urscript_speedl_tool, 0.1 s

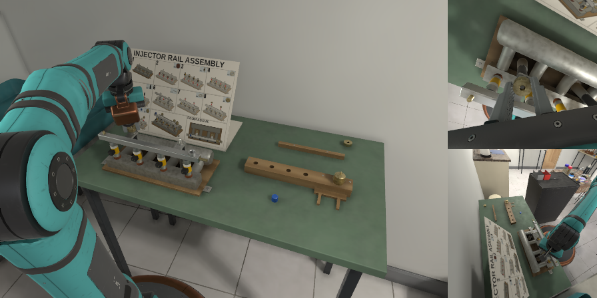R -302 534 789, 0 100 0, 96 0 29, 27. Camera 671, -2 62 78, 100 3 0

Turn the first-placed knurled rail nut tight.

speedl(in_tool([0.000, -0.002, 0.005, 0.01, 0.00, -0.16]), a=5)
rq_move(159)
